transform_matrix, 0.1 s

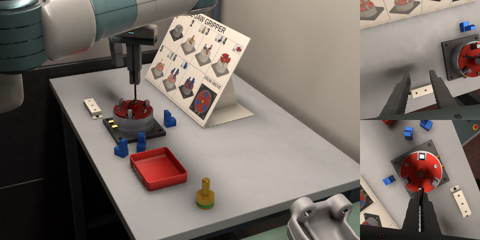R 548 180 145, 0 0 -100, -68 74 0, 4. L 579 334 143, -4 -20 -98, -27 -94 20, 42. Base. Camera -148 -961 735, 53 70 -48, 80 -60 1
right matrix: -0.736 -0.677 -0.002 0.548 -0.677 0.736 0.000 0.180 0.001 0.002 -1.000 0.145; gripper: 0.004
left matrix: 0.963 -0.268 -0.043 0.579 -0.271 -0.941 -0.201 0.334 0.014 0.205 -0.979 0.143; gripper: 0.042
base: 0.000 0.000 0.000

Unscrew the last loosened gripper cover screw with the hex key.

right matrix: -0.983 -0.185 -0.002 0.547 -0.185 0.983 0.000 0.180 0.002 0.001 -1.000 0.145; gripper: 0.000
left matrix: 0.963 -0.268 -0.042 0.579 -0.271 -0.942 -0.200 0.334 0.014 0.204 -0.979 0.143
